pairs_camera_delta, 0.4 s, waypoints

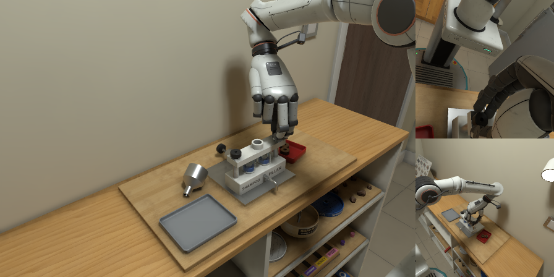R 187 -23 849, 4 85 52, 15 51 -85, 21, tips 21 44 177, 34 86 177, 9 86 178, -14 61 80, -31 59 72. Base. Camera 577, -4 -85 -52

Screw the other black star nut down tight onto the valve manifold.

position x=-1 y=+1 z=+0 rotation rx=-1.6 ry=-38.8 rz=-23.8 grip=+14 thumb thumb_x=+0 thumb_y=-6 thumb_z=-1 index index_x=+0 index_y=+7 index_z=+1 middle middle_x=+0 middle_y=+8 middle_z=+0 ring ring_x=+0 ring_y=-2 ring_z=+4 little little_x=+0 little_y=-2 little_z=+4 | base forward=+0 left=+0 turn_left=+0.0
